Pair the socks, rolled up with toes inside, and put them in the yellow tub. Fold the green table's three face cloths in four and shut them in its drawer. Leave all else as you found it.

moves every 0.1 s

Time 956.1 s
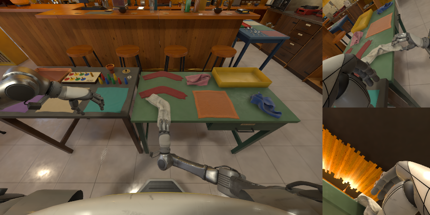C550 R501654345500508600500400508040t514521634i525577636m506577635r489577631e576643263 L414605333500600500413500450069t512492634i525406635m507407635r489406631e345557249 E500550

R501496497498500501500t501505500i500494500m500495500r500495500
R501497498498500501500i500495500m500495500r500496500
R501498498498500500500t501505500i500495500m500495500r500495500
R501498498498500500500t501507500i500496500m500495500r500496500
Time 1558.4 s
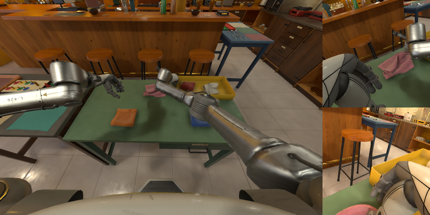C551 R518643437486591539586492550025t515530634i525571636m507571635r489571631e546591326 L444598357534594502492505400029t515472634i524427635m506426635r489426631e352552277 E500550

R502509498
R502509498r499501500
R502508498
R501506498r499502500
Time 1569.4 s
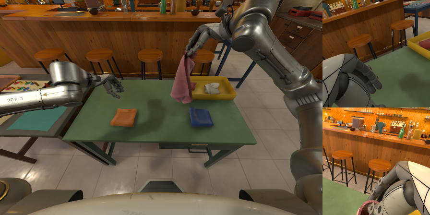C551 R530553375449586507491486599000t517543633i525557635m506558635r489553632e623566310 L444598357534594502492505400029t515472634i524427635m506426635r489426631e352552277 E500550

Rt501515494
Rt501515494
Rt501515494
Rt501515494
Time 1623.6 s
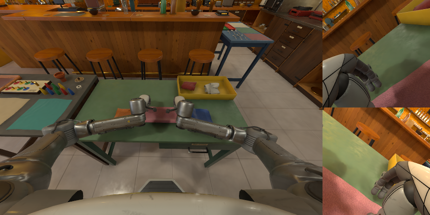C551 R525648372500597522501478597036t515527633i525578635m506580635r489578631e604614296 L476648376501598521493521402040t514478634i525422635m507421635r489423631e393607302 E500550

R502501480501501500500i500501500 L504501499501507499500t500501500i500498500r500497500
R501500480501501500500t499494501 L505502499500508500500
R500501480502501500500t499494501 L506501501500508500500t500502501i500499500
R500501480t499493501 L508501502501509499500m500499500
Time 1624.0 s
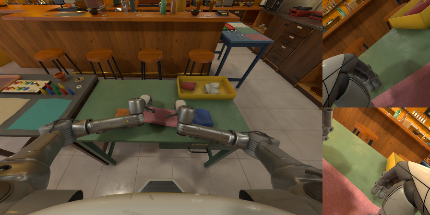C551 R526648365500597524502476597038t514525634i525579635m506580635r489580631e606616292 L478648376503598521483521404040t514477634i525420635m507421635r489420631e392605302 E500550

R500501479502500500500 L509501502501509499500
R500501479502501499500t499493501e502505491 L509501503501509500500
R499501480t499492501 L509502503500509500500
R498501480501501500500 L510501503500509499500
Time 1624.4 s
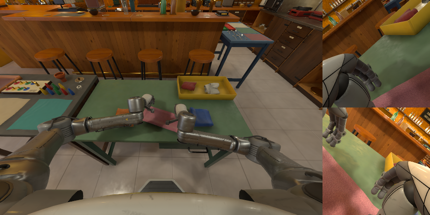C550 R525648357501596527503473596040t514524634i525579635m506580635r489580631e606619288 L481648378506598521471521407042t514479634i525421635m507420635r489420631e391603304 E500550

R498501481502501500500 L510501503501509499500
R497501481t499492501 L511502502501510500500
R497502481502501500500 L511502502501510500500
R496502482502501500500t499492501e497506494 L512501502501509499500
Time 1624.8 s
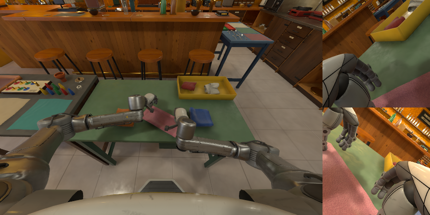C550 R524648350501596529504471595040t514523634i525579635m506580635r489580631e606622284 L486648379509598520458522412042t514479634i525421635m507420635r489420631e392601306 E500550

R495501483 L512501501501509499500
R495501483501501499500t498491501 L512502501501509499500
R495502483502501500500 L513501501500509499500
R494502484502501500500t498491500 L514501500500509499500e505492509
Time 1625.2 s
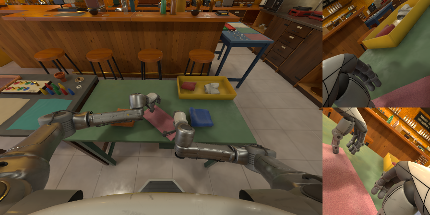C551 R522647343502595532506468595040t514523634i525579635m506580635r489580631e604625281 L491648379512597519448522418042t514479634i525421635m507420635r489420631e393598308 E500550

R493502484502501500500 L514502500501510499500
R493502485 L514502500501510499500t500499500
R493502485502501500500 L514501499501509499500
R493501486t498490501 L515502498501509499500
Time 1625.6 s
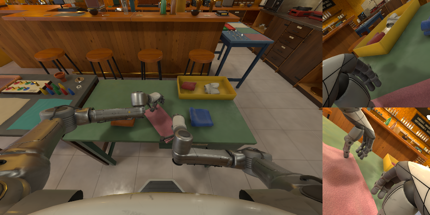C550 R520647338502594534507466594041t514523634i525579635m506580635r489580631e601628279 L497648379515597518437523426042t514479634i525421635m507420635r489420631e395595312 E500550

R492501486502501499500e492505498 L516502498500509499500
R492502487502501499500e492505499 L516501498500509500500
R492502488502501500500 L516502497500510500500
R491502488 L516501497501510499500t500500499
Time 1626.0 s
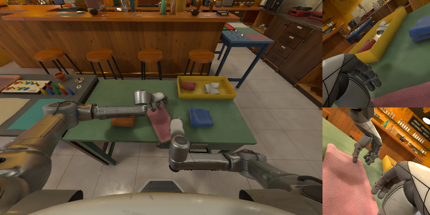C551 R516647333503593537508463593041t514522634i525579635m506580635r489580631e597631278 L503648378516597515428523434042t514478634i525421635m507420635r489420631e398591316 E500550

R491502489502501500500 L516501496501509499500
R491502489 L516501495501509499500
R491502490502501499500 L516501494500509499500t500499500
R491502491e488509491 L516500494500509499500
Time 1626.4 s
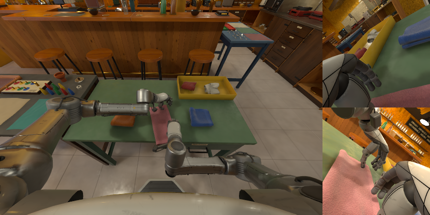C551 R513647329503592539509461592041t514522634i525579635m506580635r489580631e593633276 L509648377519597514420523444042t514478633i525421635m507420635r489420631e401587319 E500550

R491502492502500500500e488510487 L514501495500508499500t500499501
R492502493e489510486 L512501495500507499500
R494502495501501500500e491508488 L509501495500506499500
R496502497501501500500t498489500e492507489 L507501497500504499500
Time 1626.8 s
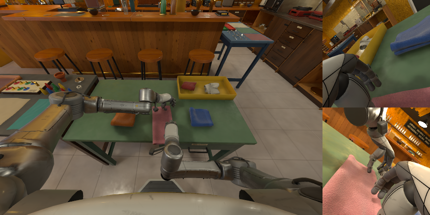C550 R510647327504591540510460591041t514522634i525579635m506580635r489580631e588637271 L514648375521597512415524453041t514478634i525421635m507420635r489420631e404584323 E500550

L504501498
R499502498
hold
hold
R500498499t498489501i500501500m500501500e498502497 L501496500
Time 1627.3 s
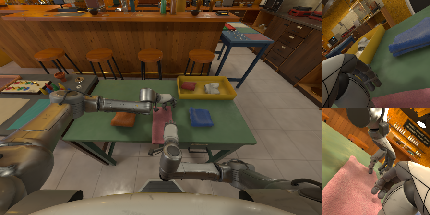C551 R509647326504591541510459591041t514522634i525579635m506580635r489580631e587638269 L515648374521597511415524454041t514478634i525421635m507420635r489420631e405583323 E500550

R499495499500499499500t498487501i500502500m500502500r500502500e495503494 L501491499
R498491498e494504493 L501485499
R497490497500498500500t498491500i500503500m500502500r500503500e493504494 L500481499t500501500
R496493495499498500500t499493499i500504500m500503500r500504500 L496481499501498500500
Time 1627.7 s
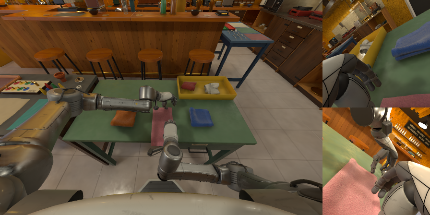C551 R508644325504591540508459591055t512510635i525582636m506582635r489582631e585640267 L515643374522597511415524454041t514478634i525421635m507420635r489420631e404580324 E500550

R495497492498497500500t500501499i500505500m500505500r500505500 L493482498500495500500
R493499488498497500500t501505500i500504500m500505500r500504500e493505489 L487484498500493500500
R493499486498497500500t501503500i500505500m500506500r500505500e489508480 L481484498500493501500
R492499484498498500500i500504500r500504500 L477487496500494501500
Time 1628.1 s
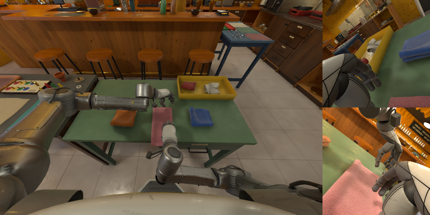C551 R506643321502593538504462593059t512512634i525587636m507588635r489588631e581642262 L510636374520597513419524447042t514478634i525421635m507420635r489420631e398578321 E500550

R493499484498497500500t500500499i500502500m500502500r500502500 L474487496500493500500
R494500486498497500500t500497500i500504500m500504500r500504500e496503491 L473490496500493500500
R496500489498497500500t500499500i500502500m500502500r500502500e497503488 L473490497500493501500e480491490
R498501491501498500500t499496500i500505500m500504500r500505500e501502489 L474490496499492501500e481491490
